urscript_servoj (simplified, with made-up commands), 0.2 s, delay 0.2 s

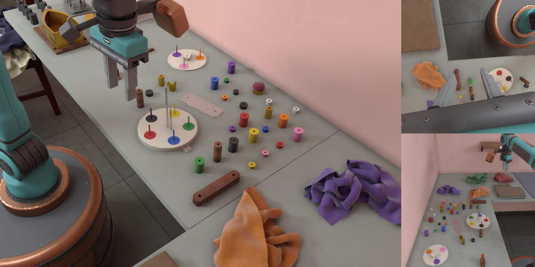R joints 68 -1 78 -5 104 -80, 254 -524 376, -8 -1 -100, -19 98 0, 46. Base. Camera 28 -1089 817, 44 58 -69, 82 -58 3
servoj([1.1866, -0.0175, 1.3642, -0.0786, 1.8083, -1.3981])
rq_move(148)
set_base([0.000, 0.000, 0.0000])

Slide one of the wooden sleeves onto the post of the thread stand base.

servoj([0.9863, 0.0061, 1.5177, -0.1975, 1.6288, -1.5326])
set_base([0.000, 0.000, -0.0001])
